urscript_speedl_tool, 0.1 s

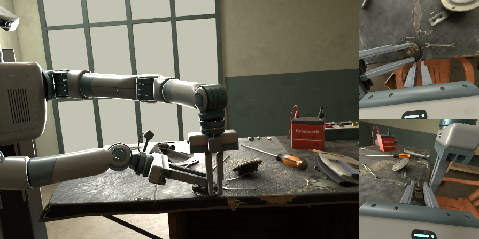R 53 330 810, 93 35 8, 9 0 -100, 30. L 78 343 761, 0 100 -1, 100 0 2, 13. Camera 370, -1 18 98, 100 7 0

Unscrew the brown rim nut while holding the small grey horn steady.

speedl(in_tool([0.000, 0.000, 0.000, 0.00, 0.00, 0.00]), a=5) # right
rq_move(255) # right
speedl(in_tool([0.016, 0.001, -0.003, 0.00, 0.00, 0.00]), a=5) # left
rq_move(229) # left
